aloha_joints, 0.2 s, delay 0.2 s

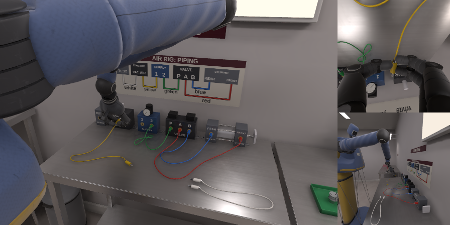R joints 99 28 -120 120 -55 -31 89, 725 -50 118, 44 12 -89, 4 99 15, 5, tips 0 -14 158, 15 12 160, -15 14 160. Torso joints 872. Base. Camera -143 -530 636, 88 23 -43, 25 -97 1
[1.726, 0.496, -2.090, 2.086, -0.959, -0.546, 1.561, 0.03, 0.000, -0.014, 0.158, 0.015, 0.012, 0.160, -0.015, 0.014, 0.160, 0.872, 0.000, 0.000, 0.000]

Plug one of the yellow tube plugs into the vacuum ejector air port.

[1.709, 0.346, -2.084, 1.741, -1.044, -0.049, 1.324, 0.00, 0.000, -0.006, 0.153, 0.015, 0.005, 0.156, -0.015, 0.006, 0.156, 0.868, 0.000, 0.000, 0.000]
